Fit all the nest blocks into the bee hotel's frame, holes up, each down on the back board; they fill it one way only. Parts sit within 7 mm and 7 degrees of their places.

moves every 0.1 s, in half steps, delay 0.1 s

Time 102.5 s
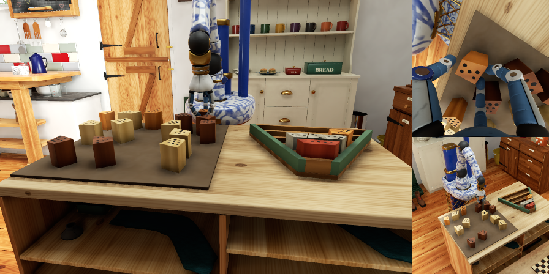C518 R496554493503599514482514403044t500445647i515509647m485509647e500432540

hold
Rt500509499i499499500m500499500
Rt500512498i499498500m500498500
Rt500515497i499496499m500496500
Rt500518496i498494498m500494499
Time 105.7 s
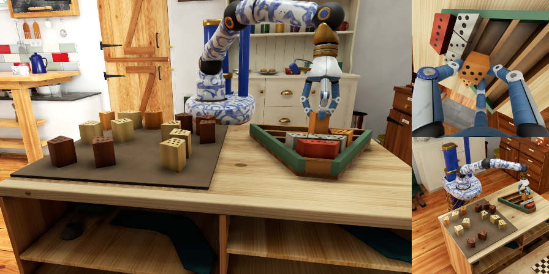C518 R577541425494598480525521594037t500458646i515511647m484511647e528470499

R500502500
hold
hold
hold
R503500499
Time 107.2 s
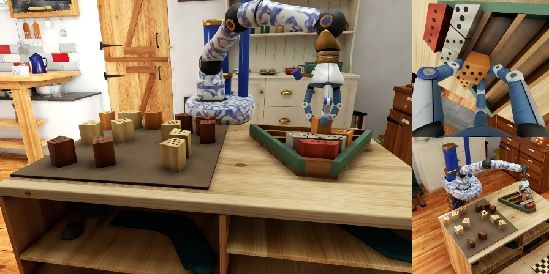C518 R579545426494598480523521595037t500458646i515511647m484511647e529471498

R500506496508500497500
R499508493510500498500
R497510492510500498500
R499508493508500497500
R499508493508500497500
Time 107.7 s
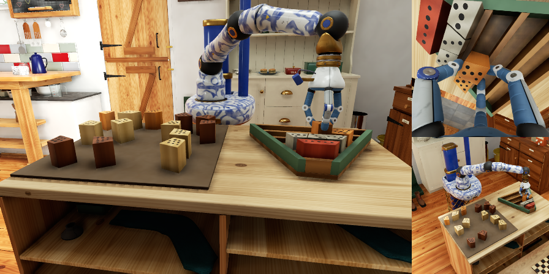C518 R579547424495599488523513596037t500458646i515511647m484511647e531479496

R498510495507500499500
R500512496505500498500
R501510498
R500510500
R500510500
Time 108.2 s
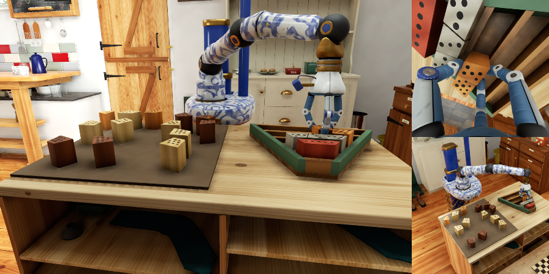C518 R579550423497600492524508597037t500458646i515511647m484511647e533483494

R500510500
R500508500
R500504500
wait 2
Rt500501500i509505500m490506500
Rt500502501i507504499m492505499
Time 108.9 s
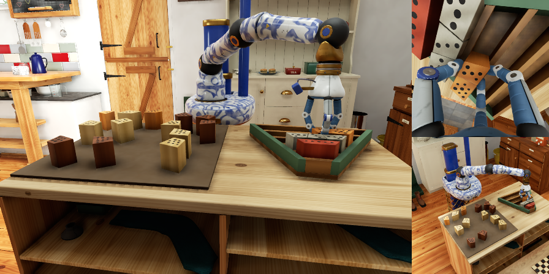C518 R579552423497600492524509597037t500458646i515512647m484511647e533484494

Ri508504498m492504498
Rt500503501i508503498m491504499
Rt500503499i510504499m488507500
R500502500i514507502m488507502
Rt500503498i511507502m492505502
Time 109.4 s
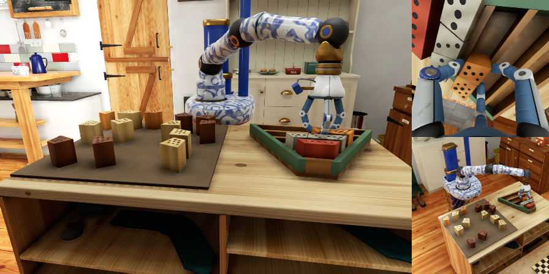C518 R579552423497600492524509597056t500459647i527518645m470519646e533484494

Rt500502498
Rm499500501
Rt500501499
Rt500500501m501500500
Rt500499502
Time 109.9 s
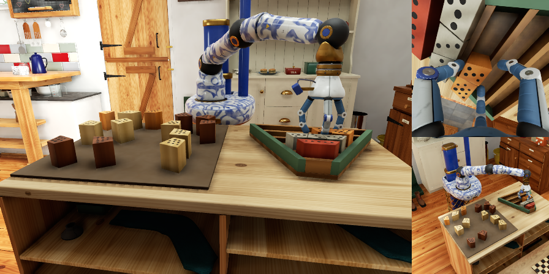C518 R579552423497600492524509597068t500459646i536524647m465522648e533484494

R500496500
R500478500t500499502
R497462501500502500500
R485458508498512499500t500501500
R466466514499524497500t500501499i500499500m499500500
R437480526498546495500i501499500m499499499
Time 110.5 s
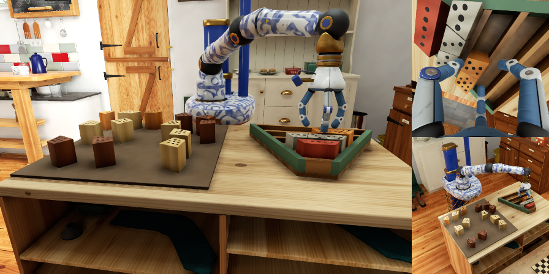C518 R577545424497600491530510595068t500458648i536524647m465523648e529477496

R407494540499570493500t500500499i501498500m498499499
R384498551498586490500e401404544
R371498555499596488500
R365498557499600488500
R364498558500602487500
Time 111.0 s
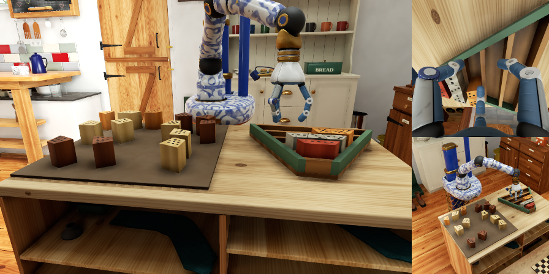C518 R548544436499599490586506550068t500459647i537522647m463522647e506452509

R364500558502602487500
R365500557502600487500
R366500555502600487500
R365498557502602487500
R365498557503600486500
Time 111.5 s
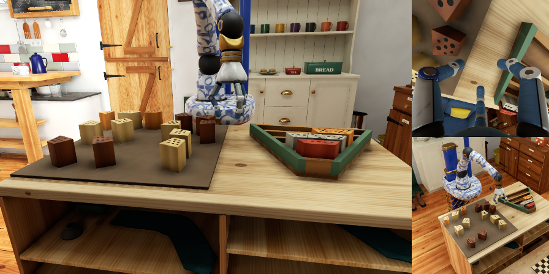C518 R512544452501599488591494459068t500459647i537522647m463522647e495438528

R366500555503600486500
R366500555503600486500
R368500556505600487500
R367500558505598487500
R366500555505598487500
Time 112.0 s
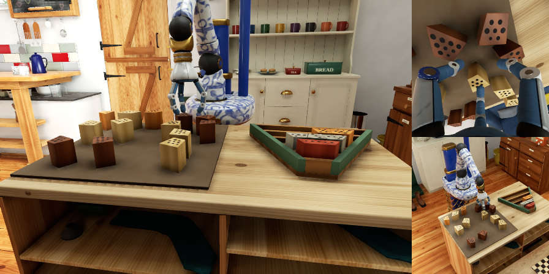C518 R476544467504599488517487402068t500459647i537522647m463522647e489433540

R367500558505598487500
R368500556505598487500
R368500556506598485500
R366500555506600485500
R368500556506598485500
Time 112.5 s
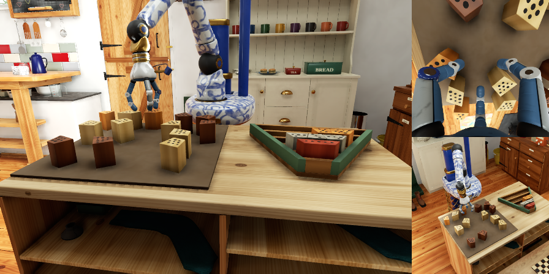C518 R440544483507599487430495429068t500459647i537522647m463522647e479436541

R367500558506598485500
R368500556506598485500
R373500554507594486500
R393500546506578488500
R417502534505560491500
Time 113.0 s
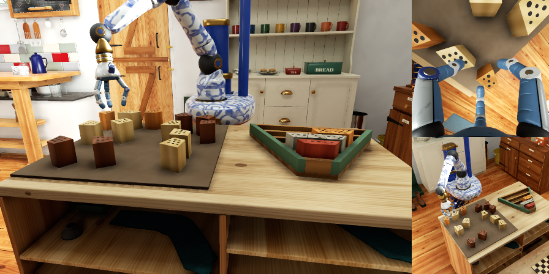C518 R405543498509599486401511512068t500459647i537522647m463522647e463445537

R451504520502538496500
R478508509500518500500
R494508504
R497506501
R500504500500500500500
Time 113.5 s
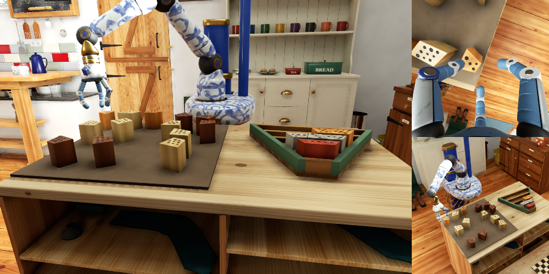C518 R395545502509598485408514535068t500459647i537522647m463522647e459448536

hold
hold
hold
Rt500481500i490494501m510494501
Ri493496503m507496503
Ri493496503m507496503
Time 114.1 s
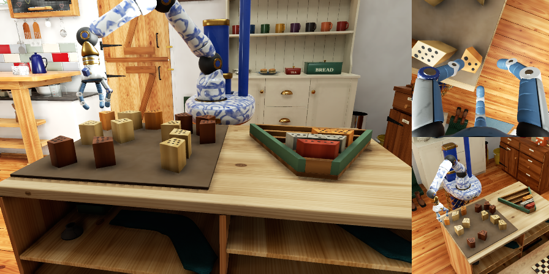C518 R395545502509598485408514536069t500445647i532519648m468518648e459448536

Ri492495502m508495502
Rt500499500i489493500m510494500
Ri488493499m512493499
Ri487492497m512493498
Ri488493497m512493497
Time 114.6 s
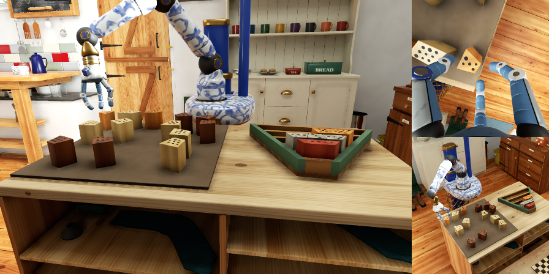C518 R395545502509598485408514536055t500440647i520512649m480512649e459448536

hold
hold
hold
hold
R500508500502500501500
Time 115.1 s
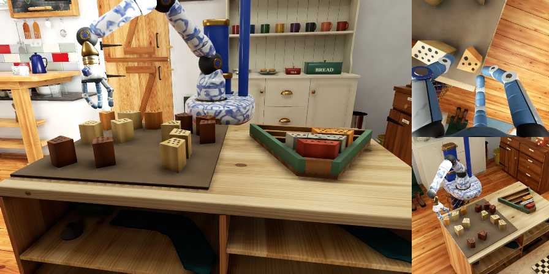C518 R395545502509598485408514536039t500440647i510506647m489506647e459448536

R502518501
R503528499
R500532500
R502528501
R503520499
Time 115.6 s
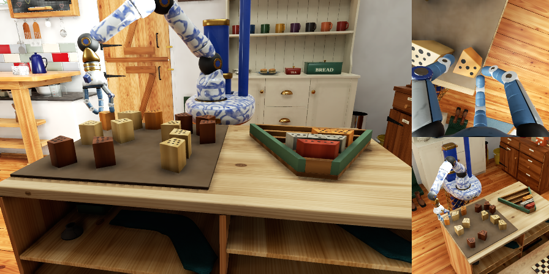C518 R396552502509599486408513536039t500440647i510506647m490506647e457450535

R505510498
R506504496500498500500
hold
hold
hold
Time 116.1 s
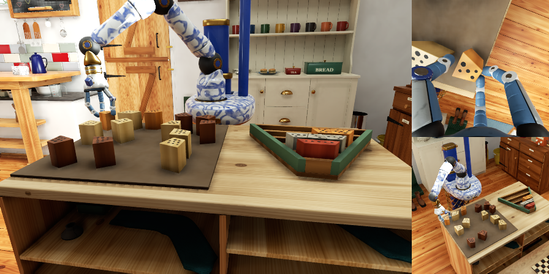C518 R397554501509599486407514535039t500440647i510506647m490506647e457451534

Rt500515500
hold
hold
Rt500508499
Rt500511499i501499500m500498500
Rt500514498i501497499m500497500
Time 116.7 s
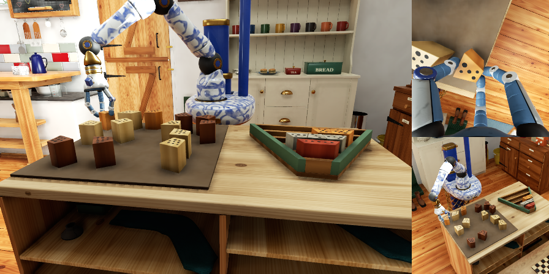C518 R397554501509599486407514535032t500453647i510508647m490508647e457451534

Rt500516498i501496499m501495500
Rt500517497i501494498m501493499
Rt500517496i500492498m501490498
hold
hold
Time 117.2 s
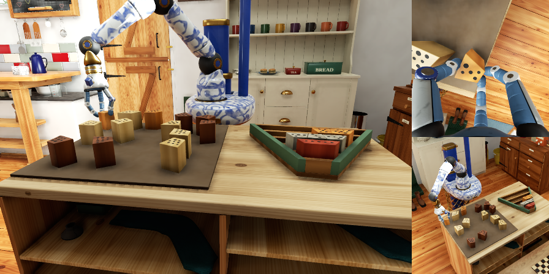C518 R397554501509599486407514535032t500455646i511508647m490508648e457451534

R500480500
R503454499
R516422495500490500500
R533406488500474500500
R566420477500450500500
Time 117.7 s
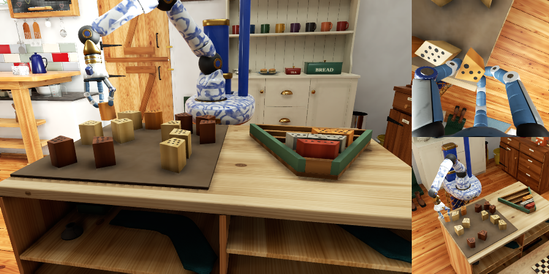C518 R400539500510599486404513526032t500455646i511508647m490508648e463445537

R598448467501428498500
R620474458502410496500
R633492456502400496500
R635500457502396496500
R635500457502396496500
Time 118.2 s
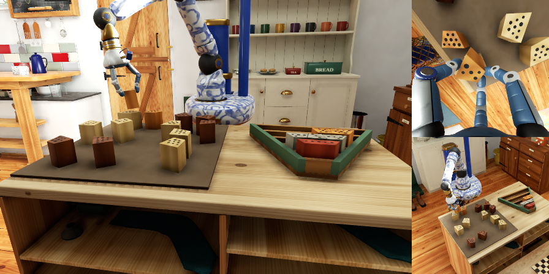C518 R432532490517599499416514448032t500455646i511508647m490508648e477437539

R632500458504396497500
R630502457504396497500
R627502455504398497500
R624500456504398497500
R622500455504398497500
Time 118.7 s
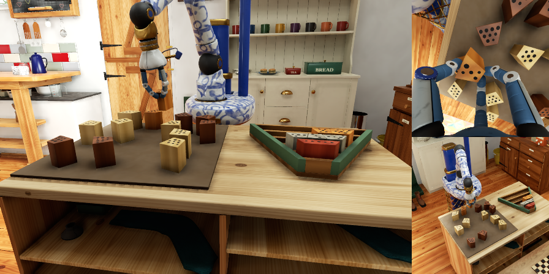C518 R466532479510598517495518402032t500455646i511508647m490508648e487435536

R621500452501398498500e523508473
R619500449501398498500
R619500449503400499500
R618500446502400501500
R619500444500398500500
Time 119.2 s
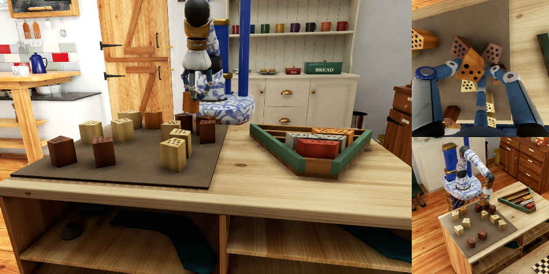C518 R498533465491597521578520441032t500455646i511508647m490508648e495439526

R621500441500398500500
R621502439500398500500
R622502437497400501500
R623500435497400501500
R627500433497398501500
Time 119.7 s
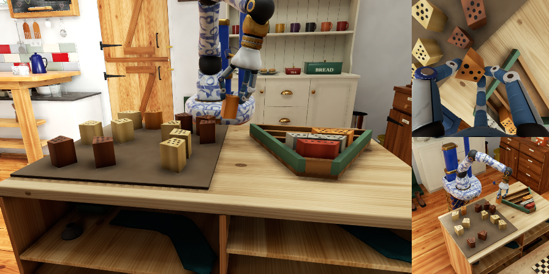C518 R531533447477597505593521531032t500455646i511508647m490508648e507449512

R629502433496398500500
R625504436496402498500
R618508441496410498500
R594524452496430500500
R568540468496450500500
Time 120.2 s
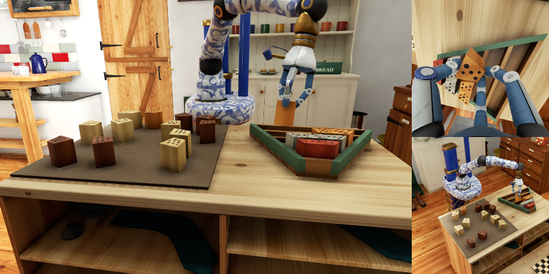C518 R565537430482597484533521592032t500455646i511508647m490508648e522464501

R534538482496472498500
R511528492496490498500
R499516497
R498508499
R498504499
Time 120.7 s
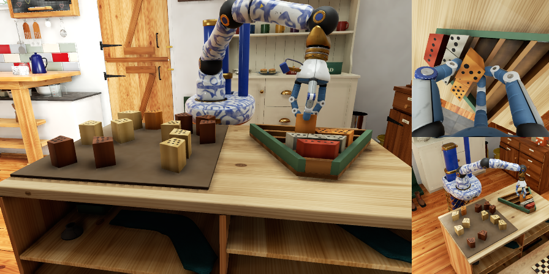C518 R568542428483597482525522594032t500455646i511508647m490508648e525467499

hold
hold
hold
R500498500504498497500
R504496500510498494500
R505496498510498494500
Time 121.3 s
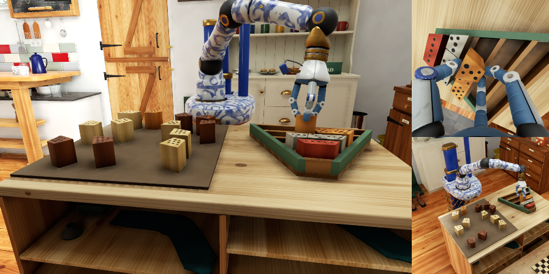C518 R568543428485597483525520595032t500455646i511508647m490508648e524469498

R503502499506500496500
R500506500
R500508500
R501508503
R502506505
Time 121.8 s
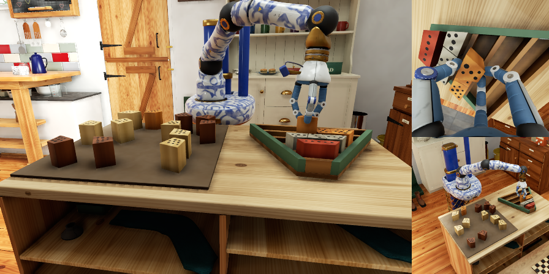C518 R569544428487598487525516595032t500455646i511508647m490508648e525470497

R500504504
R499504502503500499500
R499506497505500498500
R501508494508500497500
R500506491510500498500
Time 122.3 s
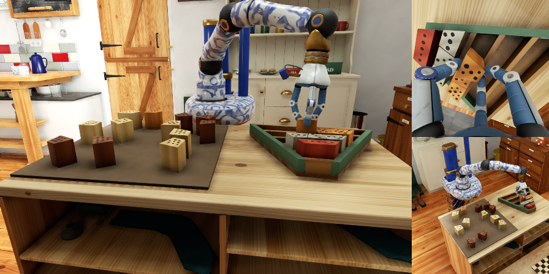C518 R569546428488599490526513596032t500455646i511508647m490508648e525473496

R500508491508500497500
R499510493508500497500
R498510495508500497500t500500501i499496499m500496498
R499510493505500498500i498494499m500494497
R500510496503500499500i497492499m500492496
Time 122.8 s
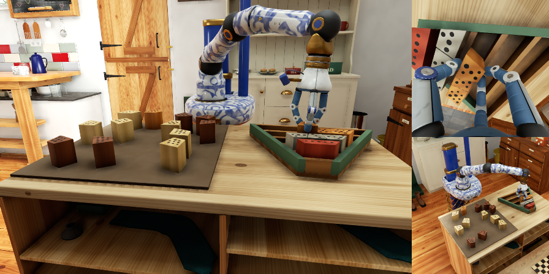C518 R569548427490600498526504597033t500453647i511508647m490508647e528480493

R501510498t500504500i497491498m500491496
R499512497t500506500i497490498m499490497
R501500498t500509498i497490496m499490498
R499496497
hold
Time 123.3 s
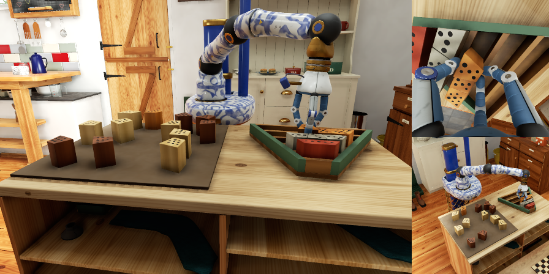C518 R570549427490600499526503597031t500451647i510505647m490505645e528481493

R497498496500500500500t500506499i501501499m500501503
Rt500510499
Rt500512498i501501499m501500502
Rt500513498i500498499m500497501
Rt500513498i500494499m500493499
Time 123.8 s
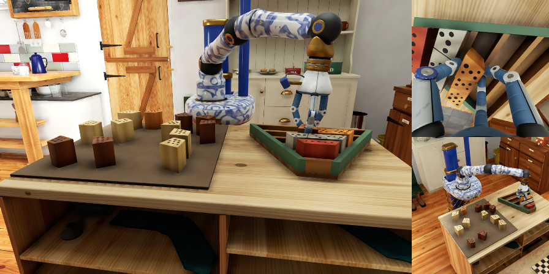C518 R569549426491600499525503597033t500455646i511510647m490510648e528482493

Ri499490498m499489497
R498488499
R498476499
R500470500t500499500i499494500m500494497
R500470500i498492499m499492496
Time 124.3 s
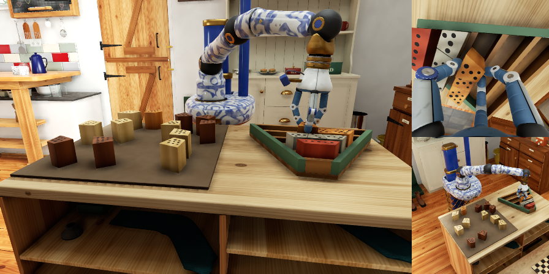C518 R569546426491600499526503597032t500455647i511509647m490509648e529481494

R498476504492500503500t500501499i498490499m499491496
R497488510482500504500t500506498i498491498m499491496
R494492515478500504500t500512498m500494499
R494494515478500504500t500518498i500496498m502497501
R495496509485500503500
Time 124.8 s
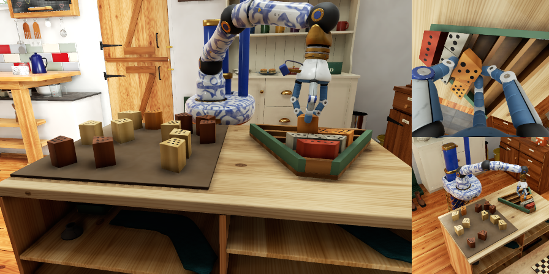C518 R568542428488598486525516595032t500449646i509503647m488503645e523468499

hold
R500500500t500504500i500500499m501501500
Rt500506500m501500499
Rt500508499i499498498m501499498
Rt500511499i499496498m500496498
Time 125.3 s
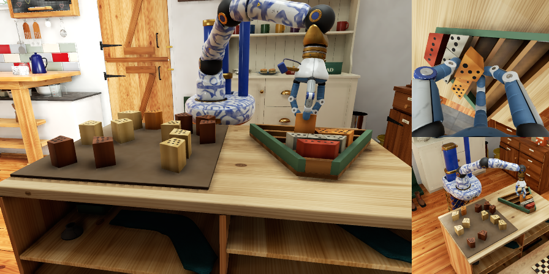C518 R568541429487597482525521595033t500453647i511508647m490508647e523466500

Rt500512498i499494497m500494497
Rt500513498i498492497m500492498
hold
hold
R502500501
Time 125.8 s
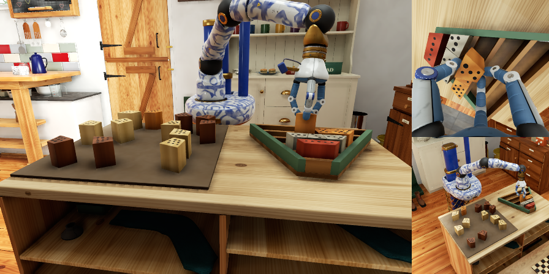C518 R568542428487597482525521595032t500454647i510508646m490508646e523466500

R504502500502500496500
R507504499
R504506500501498498500
R502506501
R500506500
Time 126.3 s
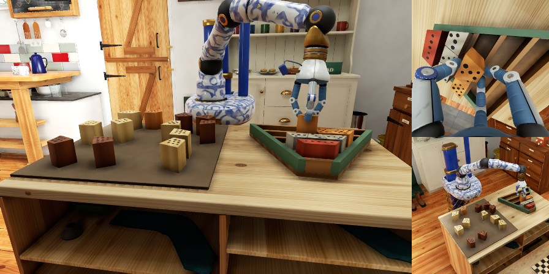C518 R569543429489598483524519595032t500454647i510508646m490508646e523467499

R500508500
R501508503
R499504506
R500502504501500498500
R500504500504500497500
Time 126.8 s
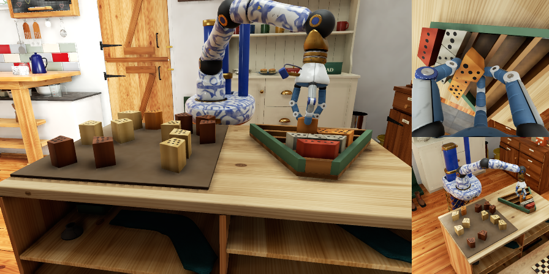C518 R569545429489598483524519595032t500454647i510508646m490508646e523467499

R500508496507500499500
R501508494510500498500t500502500i500497501m501497501
R502508492511500497500t500503499i500495501m501495501
R500508491511500497500t500504499i499493501m501494501
R499508493508500497500t500507498i499492500m501492499
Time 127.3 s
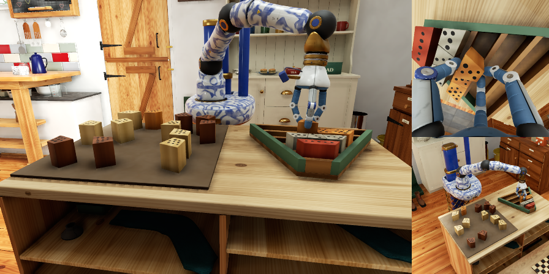C518 R569547428491599491525511596033t500452647i511507647m490507648e524474496

R498510495505500498500t500510498i499491499m501492498
R498510495505500498500t500513497i499491497m501492496
R500512496
R500512496
R501510498t500505500i500500497m500500499
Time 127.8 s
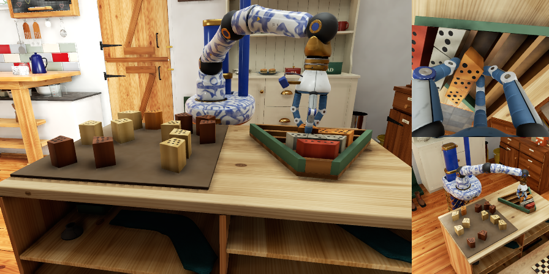C518 R570550427493600496525505597031t500452646i510506648m490506647e526478494

R501510498t500508501i501500497
R501510498t500510502i502500498
R500506500t500512501i501497498m499497500
Rt500512500i499494499m498493500
Rt500512498i498491500m498490500
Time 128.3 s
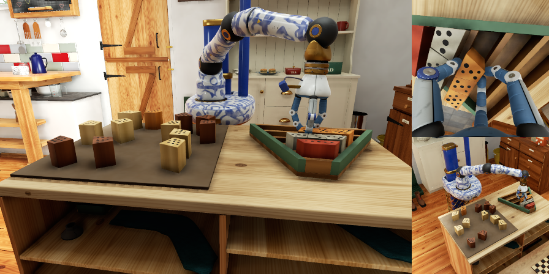C518 R570552427492600496525506597033t500455648i512509646m490509647e526478494

hold
hold
Rt500501497i508505500m492505500
Rt500502495i507505499m493505499
Rt500501495i507505499m493505499
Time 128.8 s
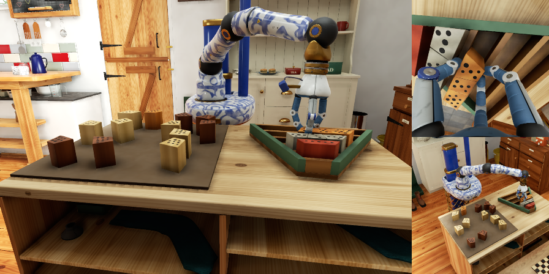C518 R570552427492600496525506597039t500454646i515511647m486511647e526478494

Rt500503495i508504498m493505498
Rt500503499i509505499m490506500
Rt500504502i512506501m488507502
Ri510506502m490505502
hold
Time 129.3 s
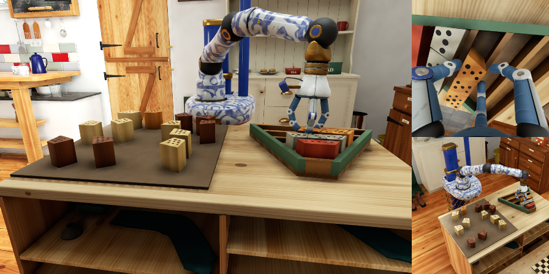C518 R570552427492600496525506597055t500456644i526517646m474518647e526478494

hold
Rt500502500
hold
hold
R500480500
R499462502500502500500
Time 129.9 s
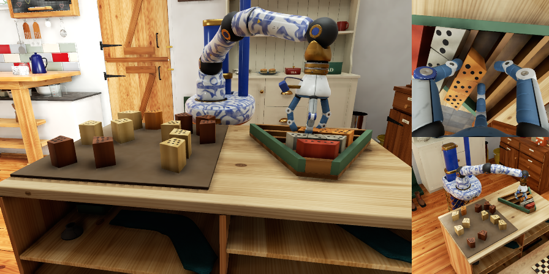C518 R570550427492600496525506597061t500456645i530520647m470520648e526478494

R489460508500512500500
R477472513498526499500i501500500
R458484525495548497500i501499500m498499500
R441494537493570496500t500501500m498499499
R426498547494588495500i501499500
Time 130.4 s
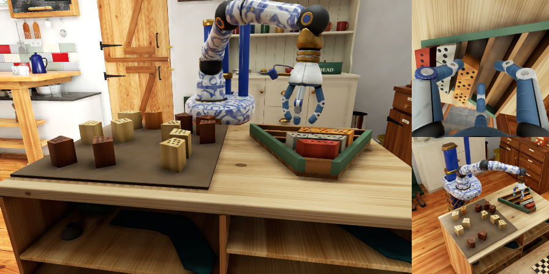C518 R561544432492600494557509582061t500458645i531519647m469519648e517465499

R417498552495600493500i501500499m499500499
R414498554493602492500i501500499m499500499
R414498554493602492500
R414498554495604493500
R413498552496604491500
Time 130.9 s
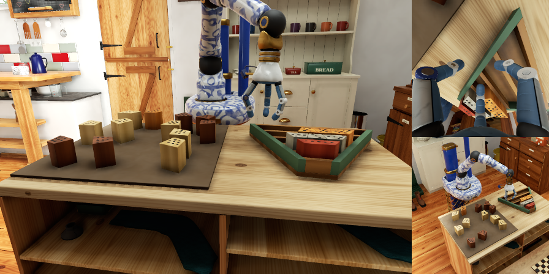C518 R538544447494600492600506500061t500458645i532519646m468519646e506446515

R413498552496602491500
R414498554496602491500
R414500553496602491500
R414500553496602491500
R414498553496602491500
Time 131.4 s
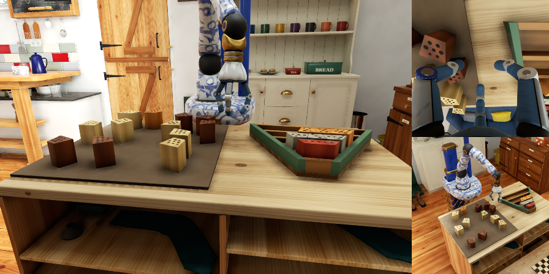C518 R515544461496600491556495417061t500458645i532519646m468519646e503435532

R414498553496602491500
R414500553497602489500
R414500553497602489500
R414498553497602489500
R414498553497600489500
